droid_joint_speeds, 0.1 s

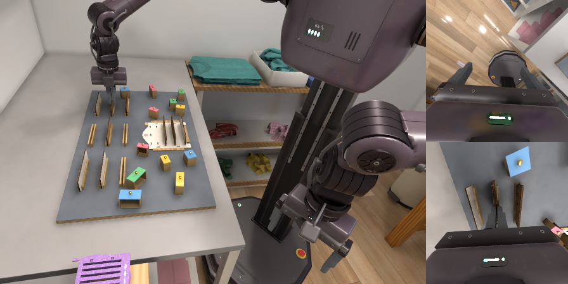R joints 74 83 -107 74 -57 7 28, 360 -596 47, 0 0 -100, -82 57 0, 2. L joints 82 46 -103 111 -75 -11 153, 407 176 111, 0 0 -100, 0 -100 0, 110. Torso joints 805. Base. Camera 771 192 564, -63 -47 -62, -67 73 14

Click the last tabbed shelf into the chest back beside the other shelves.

[0.24, 0.23, 0.20, 0.22, -0.42, -0.13, -0.08, 1.00, 0.00, 0.02, 0.00, 0.02, 0.00, -0.01, 0.00, 0.00, 0.001, 0.000, 0.000, 0.00]
